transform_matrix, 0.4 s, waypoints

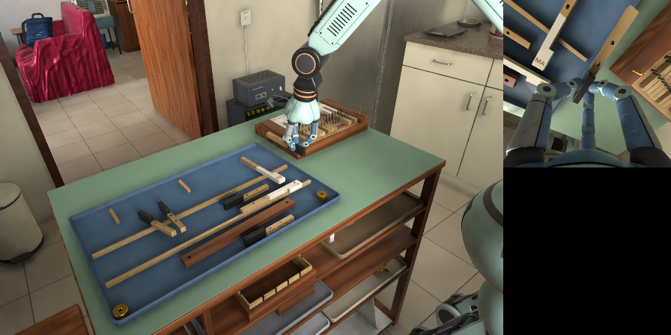R 501 197 914, 15 2 -99, 14 -99 0, 6, tips 0 -16 147, 6 6 144, -6 7 144. Base. Camera -158 784 1415, 70 -46 -55, -57 -82 -5
matrix: 0.978 0.145 0.149 0.501 0.143 -0.989 0.020 0.197 0.150 0.002 -0.989 0.914; gripper: 0.006; thumb: 0.000 -0.016 0.147; index: 0.006 0.006 0.144; middle: -0.006 0.007 0.144
base: 0.000 0.000 0.000

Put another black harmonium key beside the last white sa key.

matrix: 0.658 0.750 0.063 0.543 0.744 -0.661 0.097 0.123 0.114 -0.017 -0.993 0.942; gripper: 0.000; thumb: 0.000 -0.001 0.139; index: -0.004 -0.003 0.136; middle: 0.007 -0.003 0.135
